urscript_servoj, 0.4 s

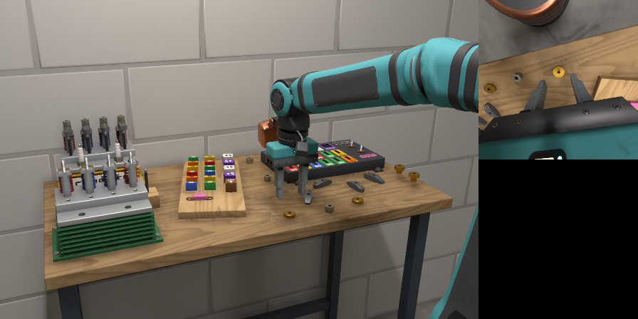R joints -1 -14 121 0 73 9, 501 5 67, 0 0 -100, 15 99 0, 46. Base. Camera -335 613 531, 82 -46 -35, -49 -87 0
servoj([-0.0122, -0.2418, 2.1087, 0.0006, 1.2775, 0.1613])
rq_move(147)
set_base([0.000, 0.000, 0.0000])

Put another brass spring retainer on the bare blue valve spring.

servoj([-0.0157, -0.2374, 2.1222, -0.0023, 1.2587, 0.1656])
set_base([0.000, 0.000, -0.0001])
